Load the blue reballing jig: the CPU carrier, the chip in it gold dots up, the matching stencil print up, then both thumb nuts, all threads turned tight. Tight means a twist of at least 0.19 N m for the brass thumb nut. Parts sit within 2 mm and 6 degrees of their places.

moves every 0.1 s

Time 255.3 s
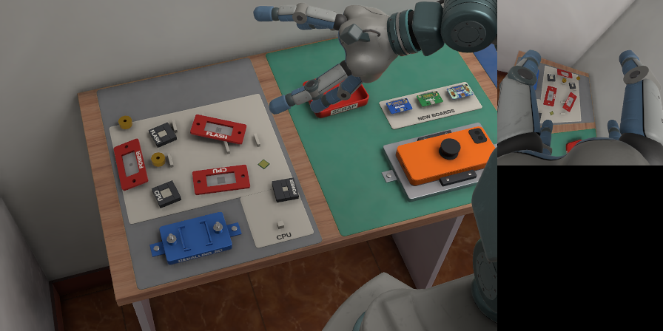C554 R513682431415550519525506597161t500407658i593500658m500593658r407500658e595655361

hold
B505500500
B515500500
B522500501
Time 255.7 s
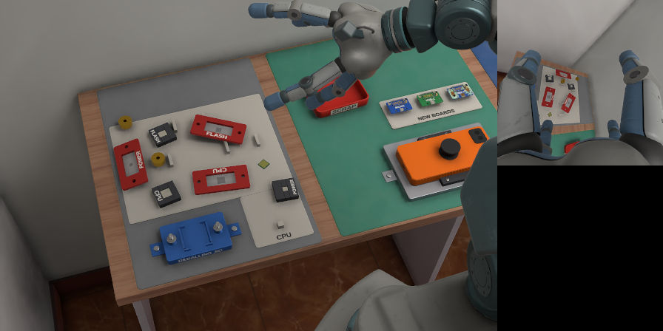C554 R509682433415550519525506597161t500407658i593500658m500593658r407500658e593655363

B519500501
hold
hold
B500500500
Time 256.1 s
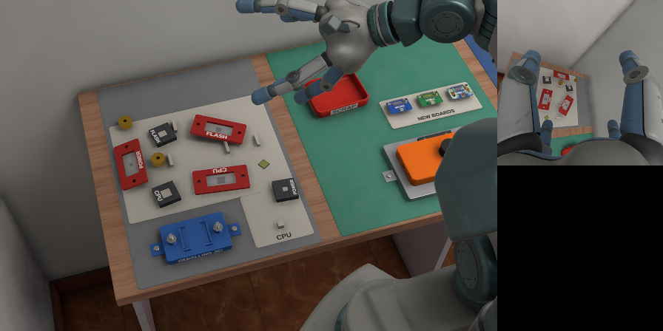C554 R507682435415550519525506597161t500407658i593500658m500593658r407500658e589655366

Ri503500499r497500499
Ri512500494r488500494
Ri519500490r481500490
Ri520500488r480500488
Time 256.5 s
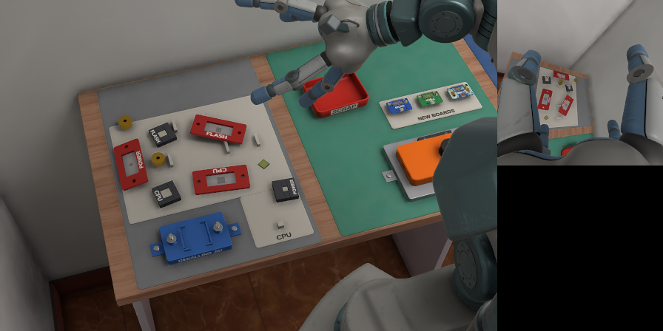C554 R506682435415550519525506597161t500407658i603500653m500593658r397500653e588655366

Ri518500488r482500488
Ri513500489r487500490
R500500500r491500493
hold
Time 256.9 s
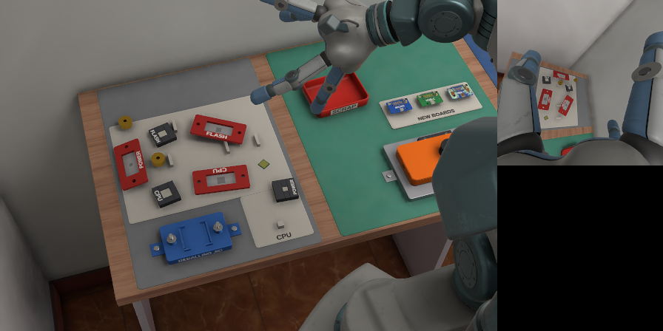C554 R506682435415550519525506597161t500407658i623500640m500593658r377500639e588655366

Ri502500498
R499501500499500500500
R495504502497501499500
R489509506494502499500
R482515508491504498500
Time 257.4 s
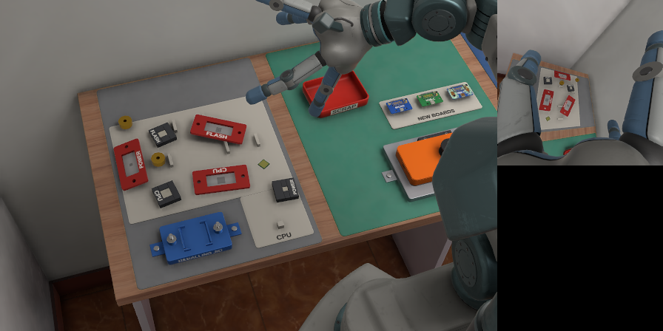C554 R504684436416551518526510596161t500407658i624500638m500593658r376500638e588655368

R476522509488506496500
R470528509485507495500
R466534508483508493500
R462539504482509491500
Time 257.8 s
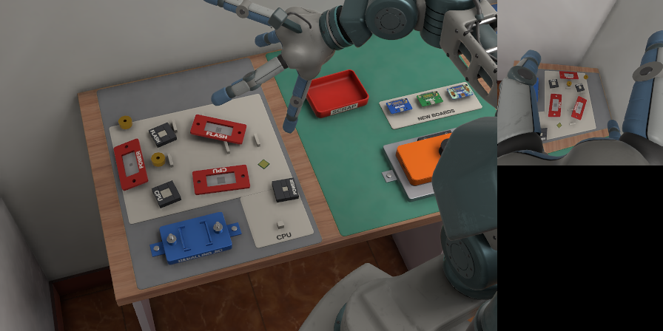C554 R492696440422561513537528589161t500407658i624500638m500593658r376500638e584655378

R461542499482511489500
R461545493483512487500
R463546488485513486500
R466545484487514485500
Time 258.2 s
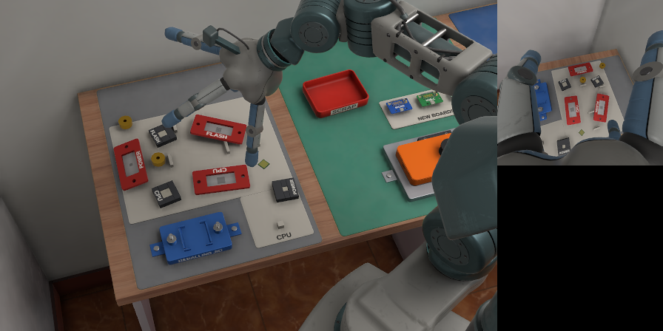C554 R476715438436577508557540572161t500407658i624500638m500593658r376500638e573655390

R471542482489514485500
R477538481492513486500e468498515
R482533481495512487500
R486527482497510488500
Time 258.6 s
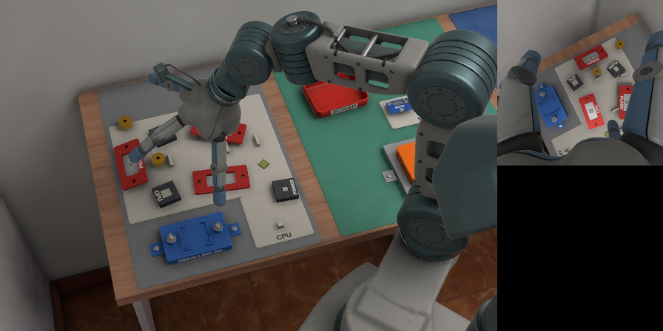C554 R467730431453588507575536556161t500407658i624500638m500593658r376500638e559655397

R491521483499508490500
R494515487500507493500
R496510492500505496500
R498505496500502498500
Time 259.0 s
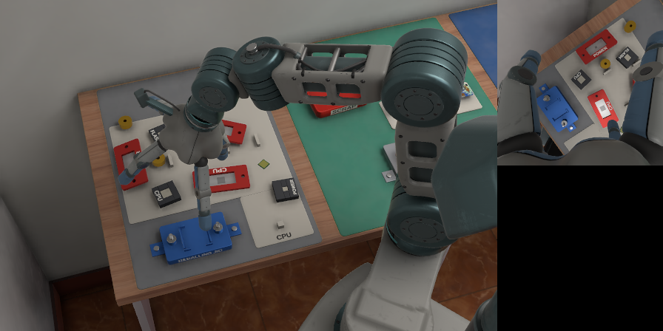C554 R463739425466593510585526545161t500407658i624500638m500593658r376500638e551656398

hold
hold
hold
Rt500509500m500491500
R500500500500500499500t500512500m500488500
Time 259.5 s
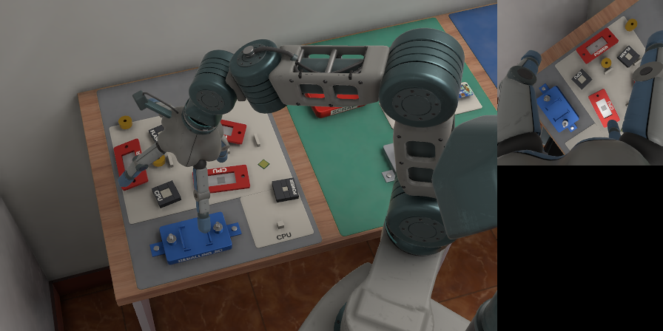C554 R463739424467594510586526545161t500407658i624500638m500593658r376500638e551656398

R499501501499500497500t500511500m500489500
R498503501499500496500t500511499m500490499
R497503501499500496500t500511500m500489500
R497504501498500495500t500511500m500489500
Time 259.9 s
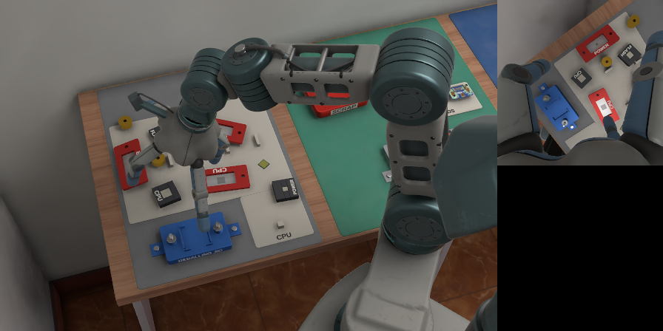C554 R463740424471595509587522545132t500426657i624500638m500576658r376500638e547657399

R496504502498500494500t500512500m500489500
R496505502498500494500t500511500m500489500
R495506502499500494500t500511500m500489500
R496507502499500494500t500512500m500489500
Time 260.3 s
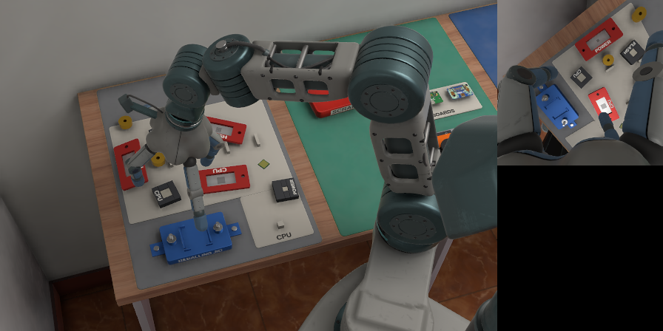C554 R461742425479597506588517544108t500438658i624500638m500565658r376500638e540658401

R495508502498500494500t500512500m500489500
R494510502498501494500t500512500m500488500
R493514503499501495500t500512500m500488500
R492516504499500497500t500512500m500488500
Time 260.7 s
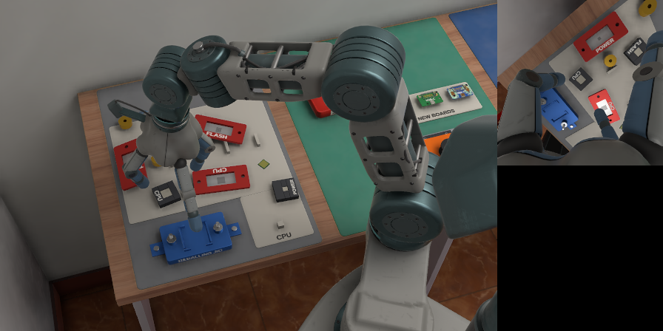C554 R459746426487599504590510543079t500453658i624500638m500551658r376500638e532660404

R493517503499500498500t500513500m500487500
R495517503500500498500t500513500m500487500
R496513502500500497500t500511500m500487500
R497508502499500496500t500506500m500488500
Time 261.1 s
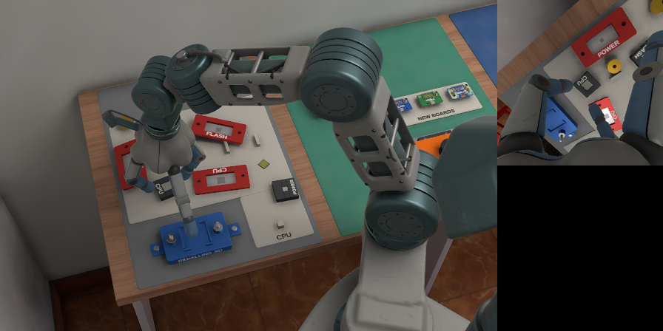C554 R457754427492600503590506543044t500471658i624500638m500534658r376500638e526663406

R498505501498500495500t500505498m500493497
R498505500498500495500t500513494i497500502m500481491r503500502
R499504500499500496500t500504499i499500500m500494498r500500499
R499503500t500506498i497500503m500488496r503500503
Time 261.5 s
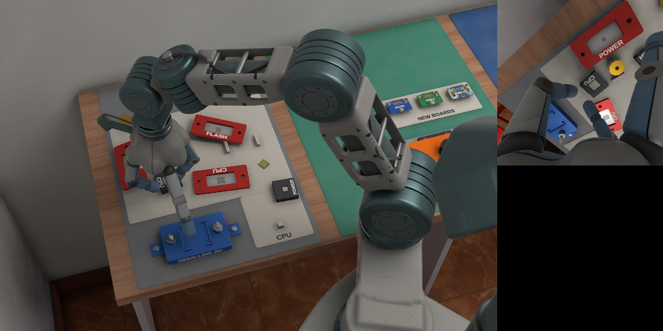C554 R456756428499600500590501543018t500482654i622500640m500519653r378500640e521664407

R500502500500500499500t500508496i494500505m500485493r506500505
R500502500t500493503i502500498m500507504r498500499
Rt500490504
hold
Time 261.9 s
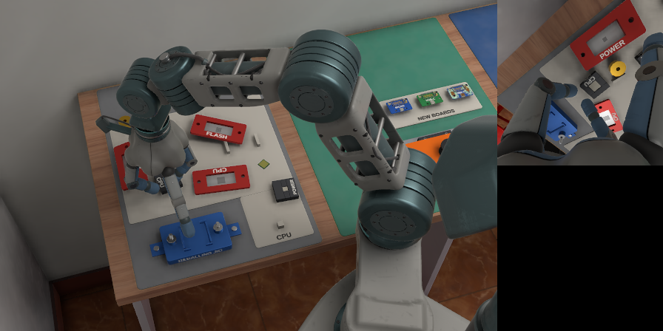C554 R456757428500600500590500543023t500478656i622500640m500519655r378500640e520665407

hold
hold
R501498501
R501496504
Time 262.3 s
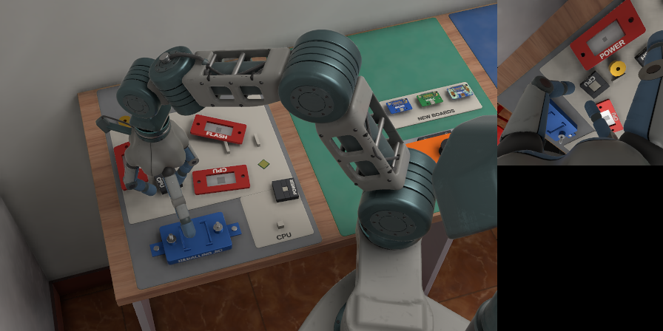C554 R456757428500600500590500543031t500475657i624500638m500525657r376500638e520665407

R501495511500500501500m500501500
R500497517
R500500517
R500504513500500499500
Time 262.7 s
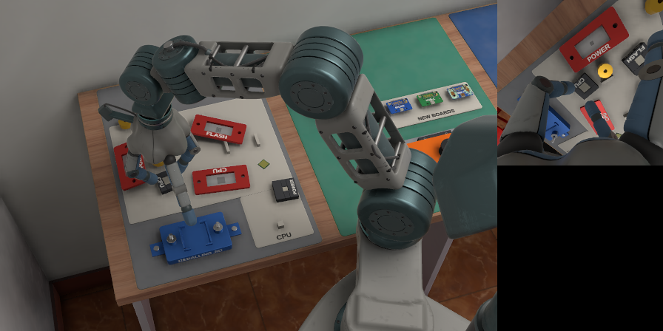C554 R456755434499600500590501543032t500475657i624500638m500526657r376500638e520665409

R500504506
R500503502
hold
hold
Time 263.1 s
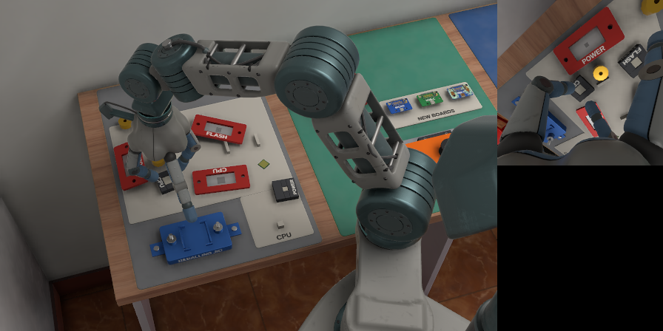C554 R456757435500600500590500543032t500475657i624500638m500526657r376500638e519666410

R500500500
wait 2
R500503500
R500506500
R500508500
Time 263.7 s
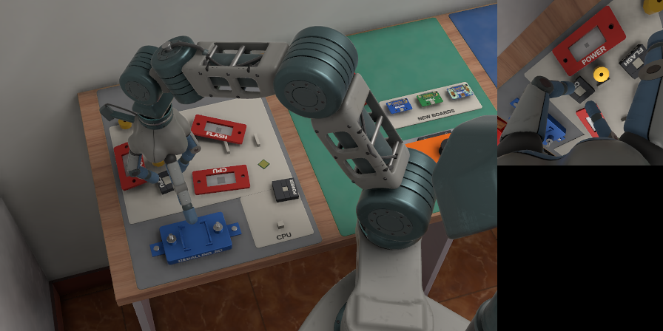C554 R456758435500600500590500543032t500475657i624500638m500526657r376500638e519666410

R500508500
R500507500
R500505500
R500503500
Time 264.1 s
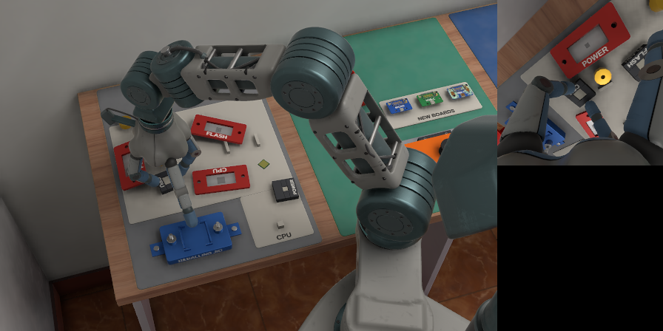C554 R456761435500600500590500543032t500475657i624500638m500526657r376500638e518667411

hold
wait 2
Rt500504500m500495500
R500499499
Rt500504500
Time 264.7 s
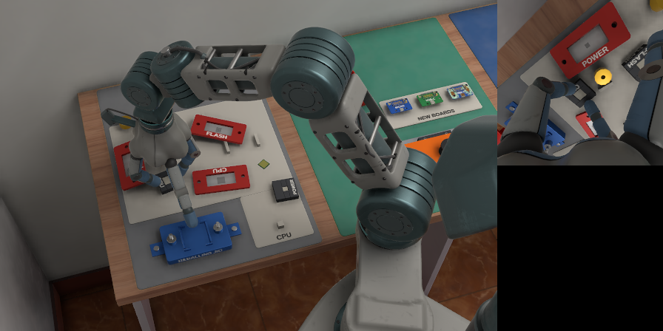C554 R456761435500600500590500543026t500478657i624500638m500523657r376500638e518667411

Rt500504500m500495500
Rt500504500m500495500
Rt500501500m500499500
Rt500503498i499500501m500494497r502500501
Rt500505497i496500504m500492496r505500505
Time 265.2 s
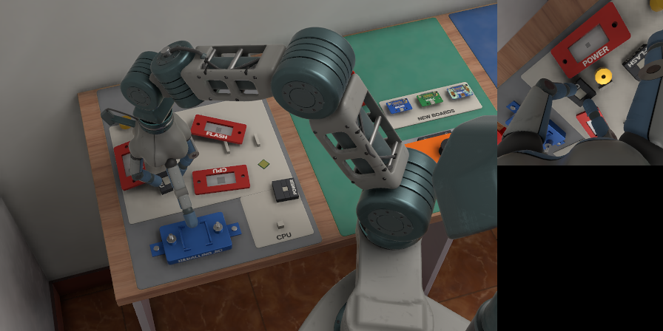C554 R456761435500600500590500543023t500479658i624500638m500521658r376500639e518667411

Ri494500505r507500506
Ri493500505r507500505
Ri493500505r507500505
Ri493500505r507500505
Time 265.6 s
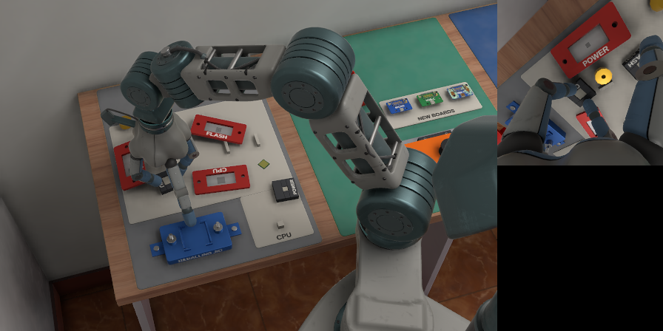C554 R456761435500600500590500543023t500479657i616500644m500521658r385500645e518667411

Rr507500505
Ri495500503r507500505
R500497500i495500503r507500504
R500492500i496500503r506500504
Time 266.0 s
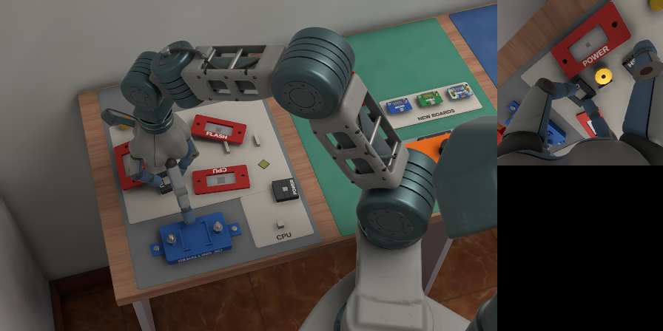C554 R456760435500600500590500543023t500479657i610500648m500521658r393500651e518667411

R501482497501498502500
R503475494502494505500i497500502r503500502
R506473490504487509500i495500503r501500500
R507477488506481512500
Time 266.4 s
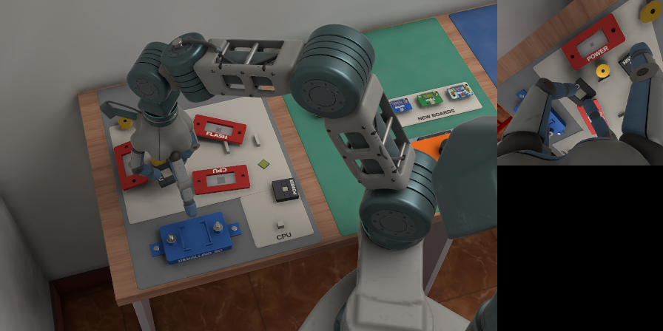C554 R457751433492600503585505552023t500479657i606500651m500521658r397500653e526662407

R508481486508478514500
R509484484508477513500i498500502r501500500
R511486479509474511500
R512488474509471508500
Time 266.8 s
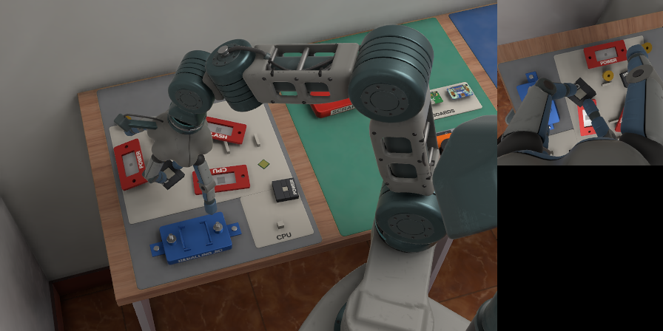C554 R460744426472595509561510579023t500479657i603500653m500521658r398500653e544657400

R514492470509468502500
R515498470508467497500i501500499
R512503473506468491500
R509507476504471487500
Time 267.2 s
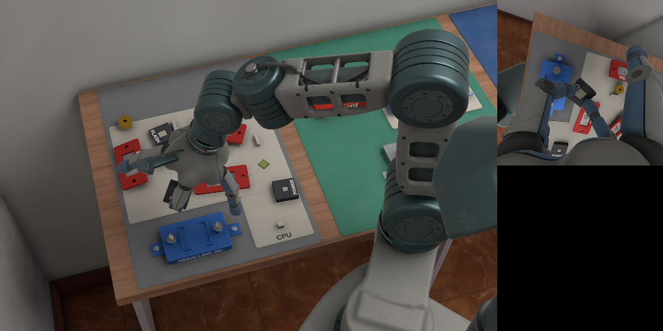C554 R466742415468595507523501597023t500479657i603500653m500521658r398500653e552655397

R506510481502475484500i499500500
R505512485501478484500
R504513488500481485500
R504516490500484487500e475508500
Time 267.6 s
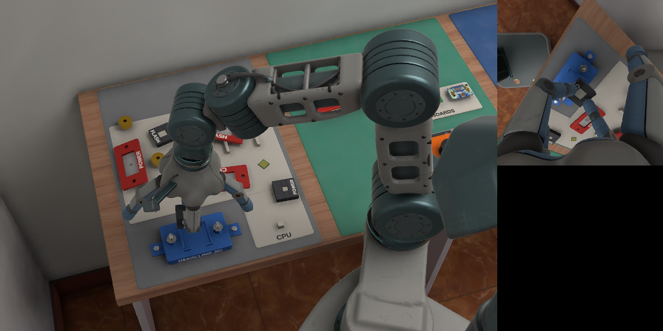C554 R469747407488599502486496599023t500479657i602500653m500521658r398500653e542656398

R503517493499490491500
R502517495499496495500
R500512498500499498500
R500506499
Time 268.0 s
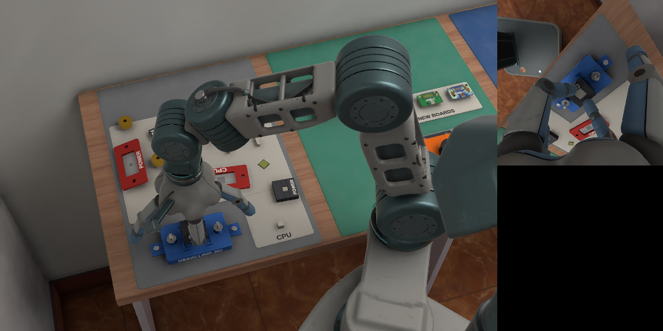C554 R470754404500600501473500596023t500479657i602500653m500521658r398500653e536659398

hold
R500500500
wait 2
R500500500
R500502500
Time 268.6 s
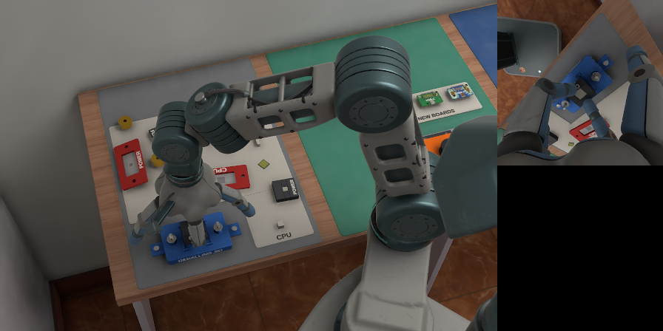C554 R470755404500600501473499596023t500479657i602500653m500521658r398500653e535659398

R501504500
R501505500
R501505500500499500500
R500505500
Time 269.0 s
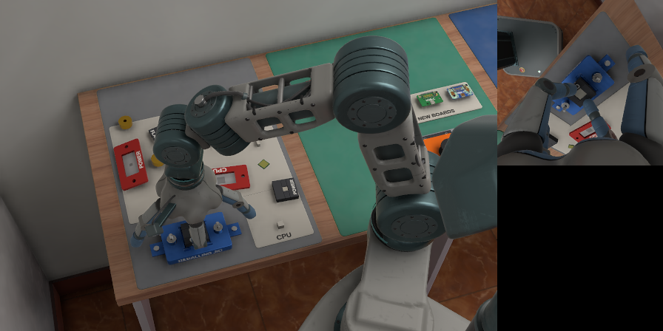C554 R471756404500600501473499596023t500479657i602500653m500521658r398500653e535659398

R500503500
R500501500
hold
R500500500
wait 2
Rt500504498i502500499m500493496r498500499
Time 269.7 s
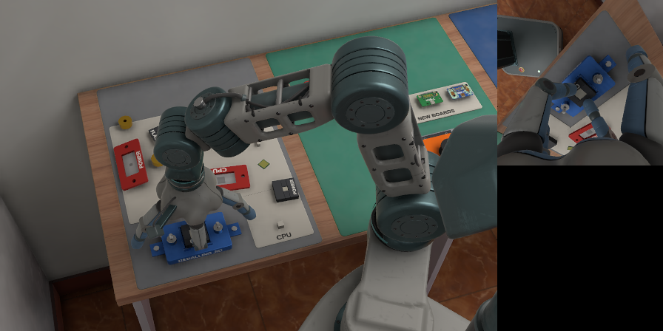C554 R471758404500600501472499596023t500479657i602500653m500521658r398500653e534659398

Rt500500499i510500494m500498498r489500494
Rt500496500i514500491m500503499r484500490
Rt500495500i518500488m500505500r482500487
Ri514500489m500506501
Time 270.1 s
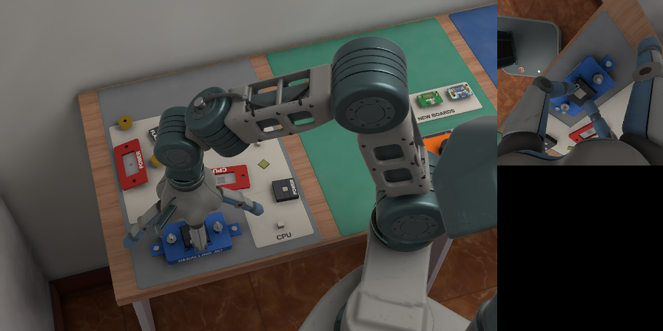C554 R471758404500600501472499596030t500475657i618500643m500524657r381500643e535659398

Rm500503501r492500493
Rr496500497
hold
R500498500
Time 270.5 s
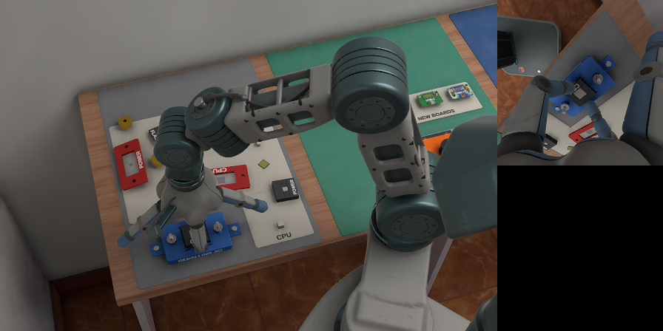C554 R471758404500600501472499596033t500474657i624500638m500526658r376500638e535659398

R500495500
R503492503501501502500
R507489508501501506500
R510487512501502510500
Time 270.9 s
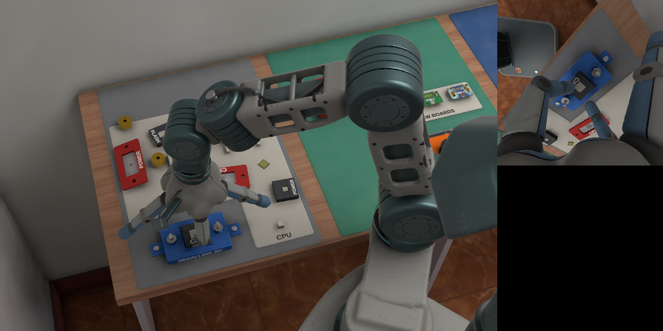C554 R472754405496600502473497596033t500474657i624500638m500526658r376500638e539658397

R513489514501503512500
R515491517502504513500
R517493520503504514500
R521494525504505512500
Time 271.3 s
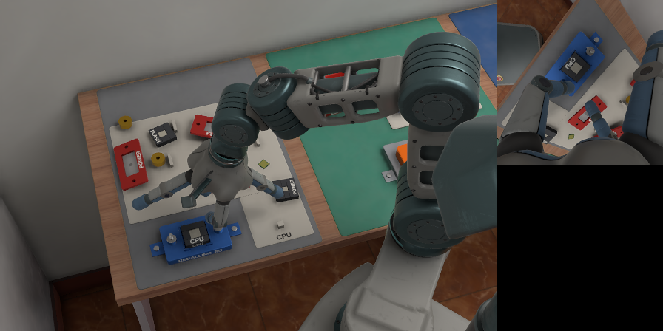C554 R479750414475597506481489597033t500474657i624500638m500526658r376500638e556655395

R525495531504505508500
R528498536504506504500
R529501538504506500500
R527503536502506495500
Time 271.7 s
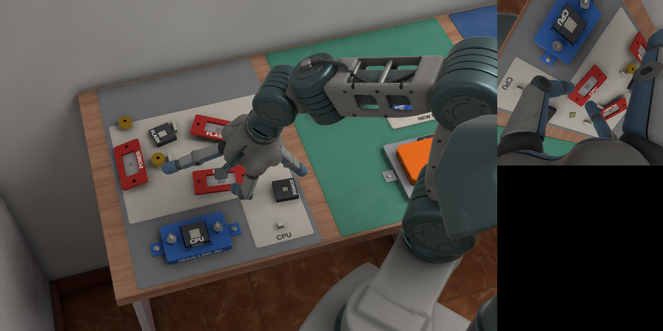C554 R489749427471595513488483598033t500474657i624500638m500526658r376500638e566655392

R523505532498506490500
R519507528495505488500
R516508523494504487500
R513509519494504488500
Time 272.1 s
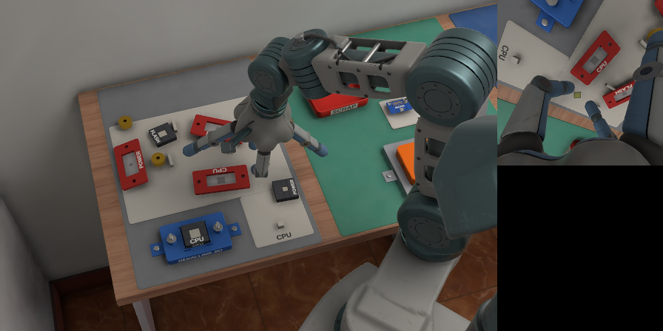C554 R499752440489599508494492599033t500474657i624500638m500526658r376500638e560656398

R509511515493504489500
R507512512494503492500
R506513509496501495500
R504511505498500497500
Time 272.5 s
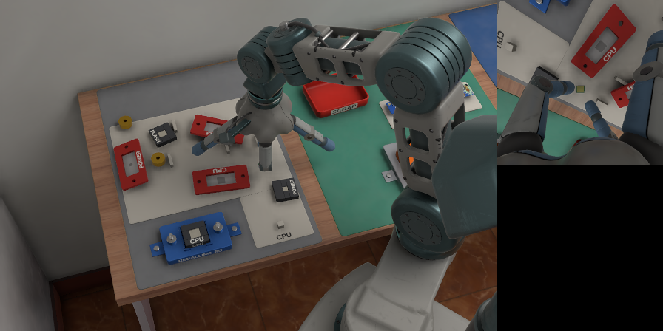C554 R502758445500600500496500600033t500474657i624500638m500526658r376500638e552658405

R501507502
R500503500
R500501499
hold
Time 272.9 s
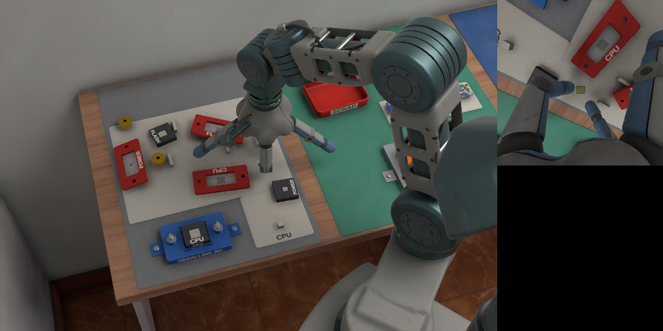C554 R502759445500600500496500600033t500474657i624500638m500526658r376500638e551658406

hold
R500503500t500510501m500494500
R500506500
R499508500t500505500m500494500
R499508500t500502499m500498499
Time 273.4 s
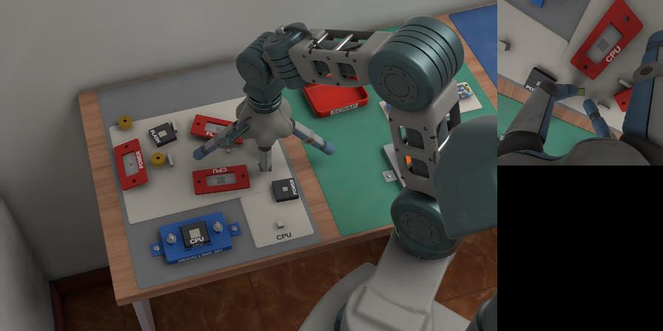C554 R502761445500600500496500600019t500483658i624500638m500520658r376500638e550659407

R500507500t500505498i499500501m500493497r501500501
R500505500t500501500i500500499m500497500r501500500
Rt500504498i499500501m500493497r501500501
Rt500508496i495500504m500487494r505500504
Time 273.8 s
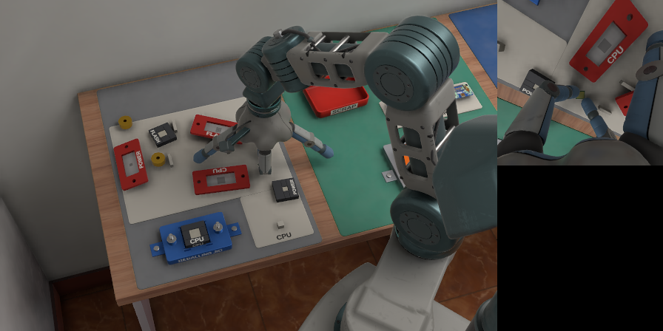C554 R502763445500600500496500600011t500485657i624500638m500515656r377500639e549659407

Rt500498501i501500500m500501501r499500499
hold
hold
R500501500t500496502
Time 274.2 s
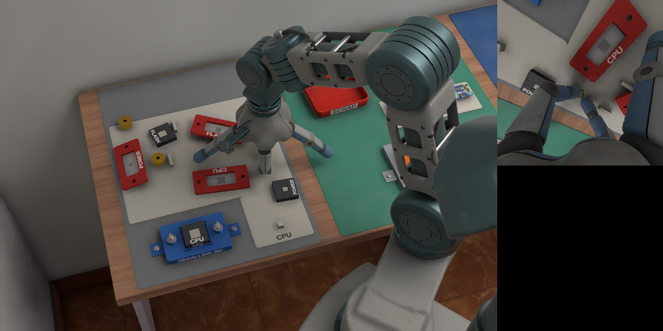C554 R502763445500600500496500600010t500486656i624500638m500515657r377500638e549659407

Rt500496502
Rt500498500
hold
R501501498
R501502498t500499501
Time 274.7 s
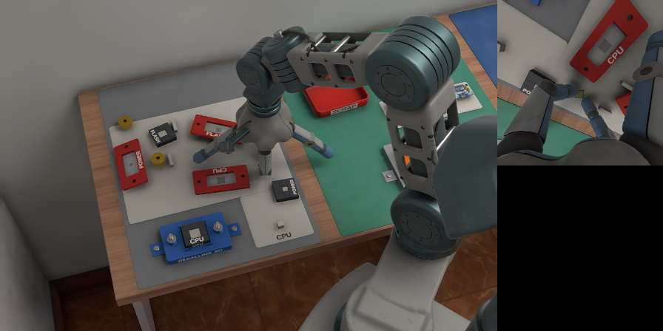C554 R502763445500600500496500600014t500483657i624500638m500516657r376500638e549659407

hold
hold
Rt500499501
Rm500501501
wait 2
Rt500504500m500496500
Rt500505500m500495500
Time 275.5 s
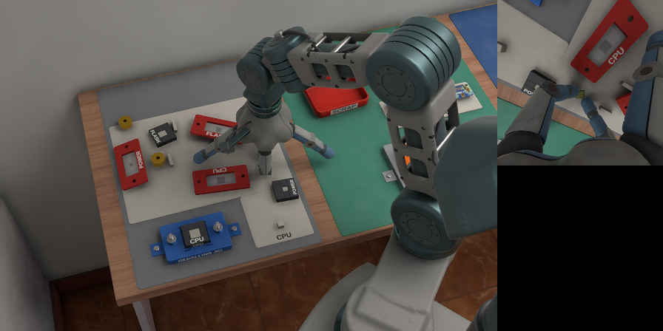C554 R502763445500600500496500600012t500484658i624500638m500516658r376500638e550659407

R500502500t500505500m500495500
Rt500505500m500495500
Rt500501500m500499500
Rt500502498i498500502m500496497r503500503
Ri497500503m500496497r504500504
